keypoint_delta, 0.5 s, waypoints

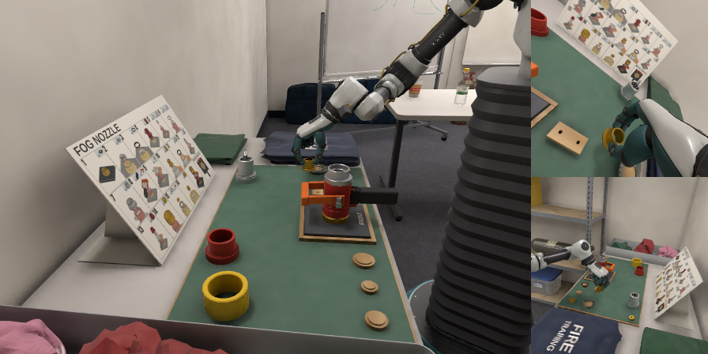R 120 401 987, -1 100 0, -99 -1 12, 24, tips 15 26 124, 24 64 125, 6 65 126, -10 42 57, -22 41 51. Base. Camera 490, -1 42 91, 100 2 0

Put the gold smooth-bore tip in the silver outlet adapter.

R516425409486499501516500498t501513496i499493498m500493497r499501499l500500500 B500500500
